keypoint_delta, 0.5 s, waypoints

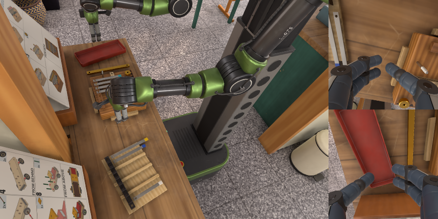R -246 662 871, 1 100 0, 38 0 -93, 28, tips 0 -23 145, 12 22 147, -12 22 147. L -92 715 471, 0 100 -1, -49 1 87, 6, tips 0 12 145, 12 -11 146, -12 -11 147. Base. Camera 808, 10 81 58, 99 -12 0

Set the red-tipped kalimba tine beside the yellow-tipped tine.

R500500500498500505501500497t500500500i500500500m500501500 L445490659502500508500501497t500500500i500500500m500500500 B500500500
